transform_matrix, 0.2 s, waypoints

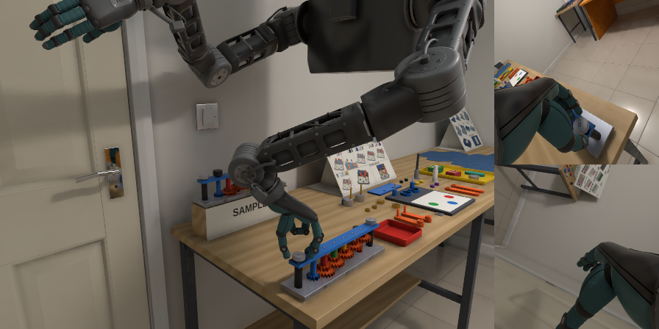R 745 -136 534, 53 -72 -44, 75 64 -15, 96, tips 15 -12 123, 21 106 124, 4 106 125, -13 107 122. L 411 129 96, 0 -1 -100, 87 -49 1, 35, tips 15 -22 124, 23 -72 125, 6 -72 125, -10 -40 66. Base. Camera 923 579 451, -62 -75 -23, -77 64 -2
right matrix: -0.393 0.752 0.529 0.745 0.254 0.642 -0.723 -0.136 -0.884 -0.150 -0.443 0.534; gripper: 0.096; thumb: 0.015 -0.012 0.123; index: 0.021 0.106 0.124; middle: 0.004 0.106 0.125; ring: -0.013 0.107 0.122
left matrix: 0.486 0.874 0.002 0.411 0.874 -0.486 -0.008 0.129 -0.006 0.006 -1.000 0.096; gripper: 0.035; thumb: 0.015 -0.022 0.124; index: 0.023 -0.072 0.125; middle: 0.006 -0.072 0.125; ring: -0.010 -0.040 0.066
base: 0.000 0.000 0.000

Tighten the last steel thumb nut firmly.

right matrix: -0.393 0.752 0.529 0.745 0.254 0.642 -0.723 -0.135 -0.884 -0.150 -0.443 0.534
left matrix: 0.001 1.000 0.006 0.411 1.000 -0.001 -0.006 0.130 -0.006 0.006 -1.000 0.095; gripper: 0.034; index: 0.023 -0.073 0.125
